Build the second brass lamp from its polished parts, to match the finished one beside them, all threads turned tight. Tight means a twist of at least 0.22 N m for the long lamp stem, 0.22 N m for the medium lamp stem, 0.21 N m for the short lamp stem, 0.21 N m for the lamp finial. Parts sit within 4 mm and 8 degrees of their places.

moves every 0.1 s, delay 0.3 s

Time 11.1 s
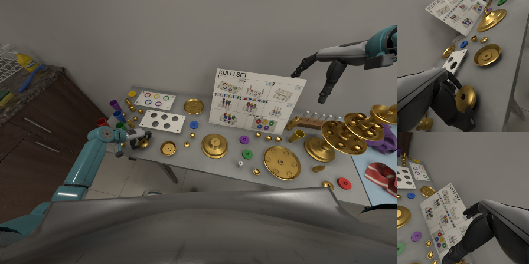C559 R585565332500600500475500597096t515488623i521606624m504606625e627562265 L428657331500600500433499426034t515487612i516420612m506455563e410601244 E497559

hold
L500499500
L500499500
L501493500
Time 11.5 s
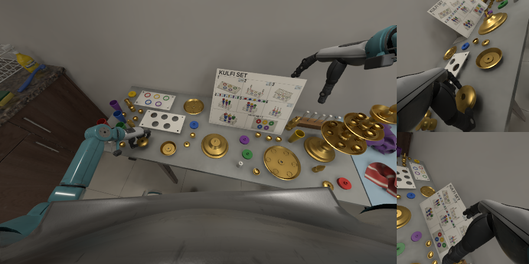C559 R585565332500600500475500597096t515488623i521606624m504606625e627562265 L428655331500600499433500425034t515487612i516420612m506455563e409601244 E497559

L505487500500501500500e502501500
L517485499500502500500
L531485499500503500500
L542488499500503500500
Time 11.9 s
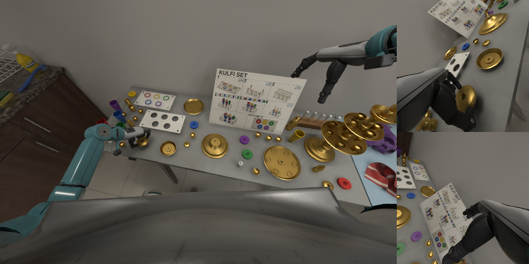C559 R585565332500600500475500597096t515488623i521606624m504606625e627562265 L428654331500600500433500426034t516486612i515420612m506455563e409601244 E497559

L547490500500504500500
L550491499500504499500
L550492499500504499500
L550492499500504500500
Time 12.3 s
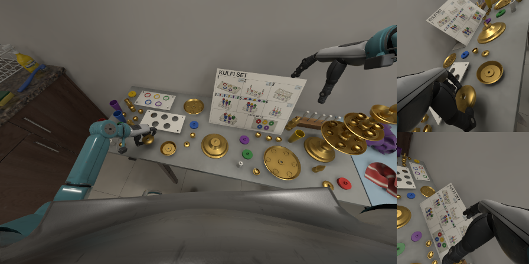C559 R585565332500600500475500597096t515488623i521606624m504606625e627562265 L445648331500600500429499429034t516486612i515420612m506455563e415603246 E497559

L550491499500505500500e527505510
L550490499500505499500e522502512
L550490499500504499500e514498516
L550489499500504500500e507495521
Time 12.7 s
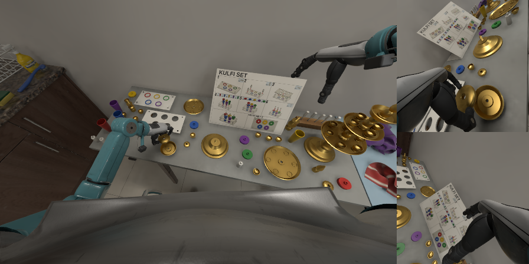C559 R585565332500600500475500597096t515488623i521606624m504606625e627562265 L464645330500600500426500433034t516486612i515420612m506455563e425605250 E497559

L549489499500504500500e504492526
L549492499500504500500e504490528
L550496499500504499500e509489528
L550501499500504499500e521492522
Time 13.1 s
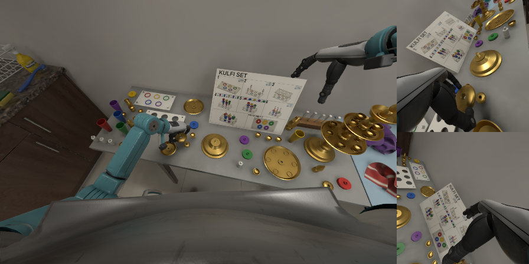C559 R585565332500600500475500597096t515488623i521606624m504606625e627562265 L486641330500600499421500438034t516486612i515420612m506455563e429604259 E497559

L549504499500503499500
L548507499500503499500
L544508499500503499500
L532506499e521494509
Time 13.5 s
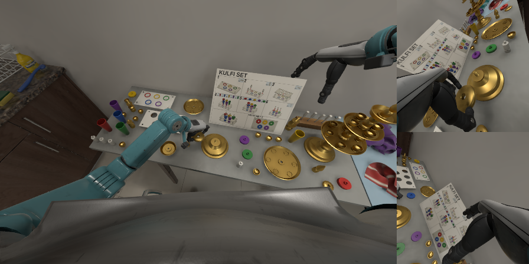C559 R585565332500600500475500597096t515488623i521606624m504606625e627562265 L507640329500600499418499443034t516486612i515420612m506455563e438600268 E497559

L519503499501501500500e508493510
L508501500e502496507
L503500500
hold
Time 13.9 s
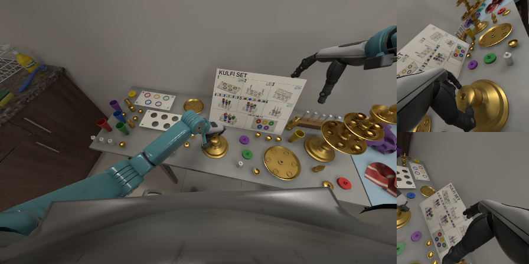C559 R585566332500600500475500597096t515488623i521606624m504606625e627562265 L524644329500600499416499445034t516486612i515420612m506455563e448598272 E497559

hold
hold
L499502500502500498500
L498504500504500497500
L498505499503500498500
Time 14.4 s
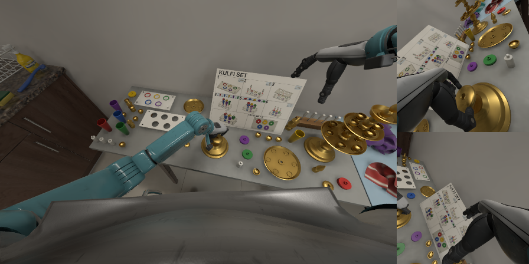C559 R585565332500600500475500597096t515488623i521606624m504606625e627562265 L525644329500600500416500446034t516486612i515420612m506455563e448597273 E497559

L499505499
L500505500
L500504500
L500502500
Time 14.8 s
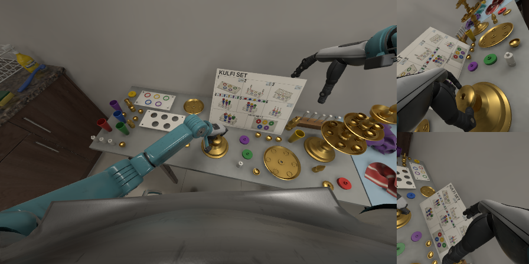C559 R585565332500600500475500597096t515488623i521606624m504606625e627562265 L524646329503600504416504446034t516486612i515420612m506455563e446599270 E497559

hold
hold
hold
L500502500
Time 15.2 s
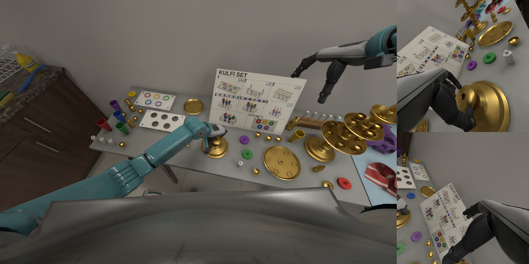C559 R585565332500600500475500597096t515488623i521606624m504606625e627562265 L524647329503600503416504446034t516486612i515420612m506455563e446599270 E497559

L500505500
L500508500
L500510500
L500508500
L500505500
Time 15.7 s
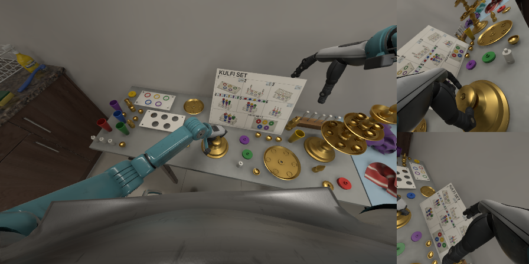C559 R585565332500600500475500597096t515488623i521606624m504606625e627562265 L524650329503600503416504446034t516486612i515420612m506455563e447599270 E497559

hold
L500502500
L500502500500500500500
hold
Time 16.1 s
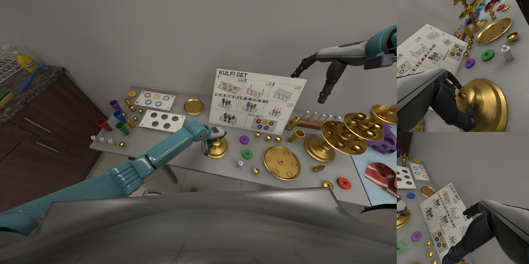C559 R585565332500600500475500597096t515488623i521606624m504606625e627562265 L525652329503600504416505446034t516486612i515420612m506455563e447599270 E497559

hold
hold
Ri501500500m501500500
Ri502500500m502500500
Ri502500500
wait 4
Rt500502501i500494501m500497500 L500503500t502482496i503518494
Rt500508501i500489501m500492500 Lt501494500i501507499
Rt500512501i501486501m500488500 Lt500500501i500500501
Rt500513501i501489500m500488500 Lt500501502i500498503
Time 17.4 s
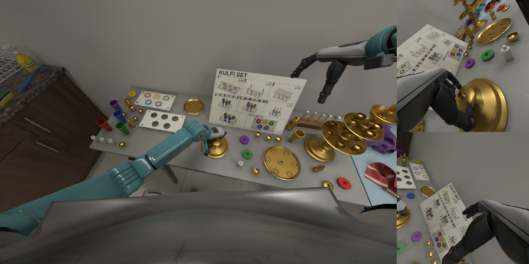C559 R585565332500600500475500597096t515488623i523604625m506606625e627562266 L525652329504600504416505446034t516487612i515420612m506455563e447599270 E497559

Ri500496500m500489500 Lt500501503i500497504
Ri500497500m501495500 Lt500501505i500497505
Rt500503498m501496500 Lt499503508i500495509m500500502
Rt500503500i500494500m500495500 Lt499507509i501496510m500501505
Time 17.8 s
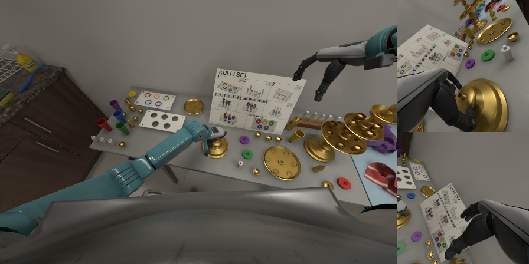C559 R585565332500600500475500597071t515504626i524589626m506590625e627562265 L525652329503600504416505446039t516490615i515417616m506455563e447599270 E497559

Rt500499500i500499500m500499500 Lm500500506
Rt500504500i500499500m500498500 Lt500503503i500497502m500500506
Rt500501500i500502500m500501500 Lt500501501m500500506
Rm500501500 Lt500501500
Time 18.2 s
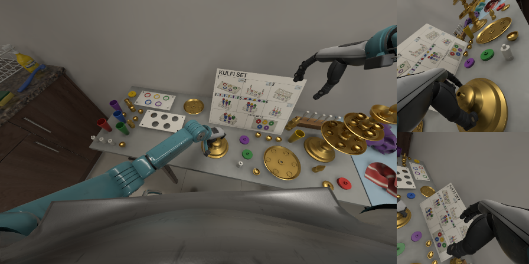C559 R585565332500600500475500597066t515505625i524586626m506586625e627562265 L524652329503600504416505446048t515497624i516411626m506456568e447599270 E497559

R501500500 L500499500m500501503
R506500498500501500500 L500493500
R514501495500502500500 L500486500
R527503492500504500500 L500476501
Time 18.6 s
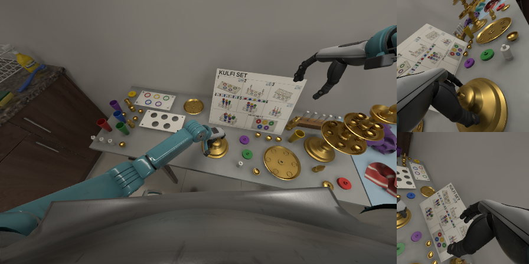C559 R585565332500600500475500597066t515507625i524587626m507587625e627562265 L525652329503600504416505446050t515498625i515409626m506456574e447599270 E497559

R538507492500506500500 L499469500
R544515497500508500500 L492466500500498500500
R545524503500509500500 L483468499500496500500
R541532510500509499500 L470471499499493501500
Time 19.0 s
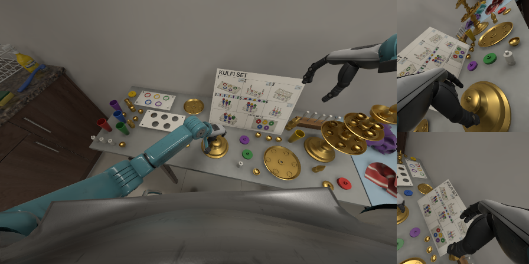C559 R596567330500600500481500598066t515506625i524587626m507587625e629563257 L524643329503600504416505446050t515498625i515409626m506457574e446599271 E497559

R536537515500509499500 L460472498499490501500
R532540519500508499500 L455472498499489500500e461495500
R530541521500508499500 L454473498499490500500e459492502
R528542522500508499500 L453472498499490501500
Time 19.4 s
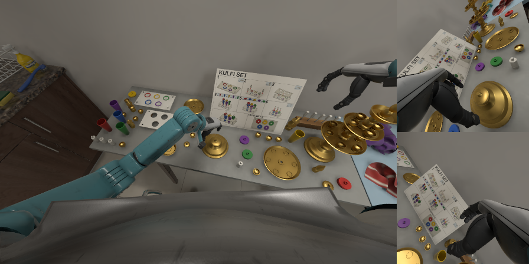C559 R613579333499600500493500600066t515506625i524587626m507587625e627571250 L512629329503600504422505437050t515498625i515409626m506457574e437599269 E497559

R528542523500508500500 L454472498499490501500
R527543523501508500500 L454472498499490501500
R524543523501508499500 L454472498498490500500
R520545523500507499500 L454472498498490500500
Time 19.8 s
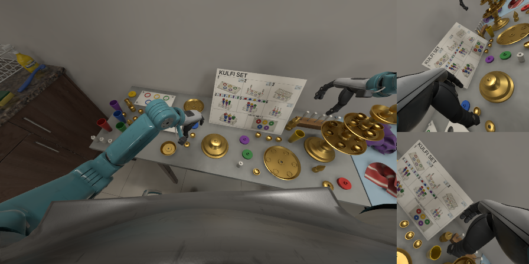C559 R628599343499600499507501600066t515506625i524587626m507587625e624575251 L490616328502600504434504425050t515498625i515409626m506457574e421597269 E497559

R516546523501506499500 L454472498499490501500
R509545522501506499500 L454471499499491501500
R502542519501505499500 L454471499499491500500
R497531515 L453472498499490500500
